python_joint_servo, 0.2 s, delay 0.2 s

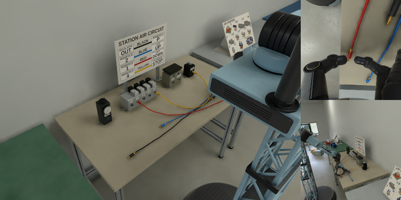R joints 89 91 41 107 -123 47 29, 404 -443 28, 4 -17 -99, 99 11 2, 17, tips 0 -22 158, 30 125 157, 0 19 160, -30 125 157. Torso joints 902. Base. Camera -213 828 1008, 59 -50 -63, -65 -76 0
arm.servo_j([1.560, 1.590, 0.722, 1.864, -2.143, 0.829, 0.504])
arm.gripper.move(0.017)
arm.move_thumb(0.000, -0.022, 0.158)
arm.move_index(0.030, 0.125, 0.157)
arm.move_middle(0.000, 0.019, 0.160)
arm.move_ring(-0.030, 0.125, 0.157)
torso.move(0.902)
base.move(0.000, 0.000, 0.000)

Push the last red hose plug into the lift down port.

arm.servo_j([1.549, 1.624, 0.702, 1.828, -2.168, 0.812, 0.513])
arm.move_thumb(0.000, -0.021, 0.157)
arm.move_index(0.030, 0.125, 0.156)
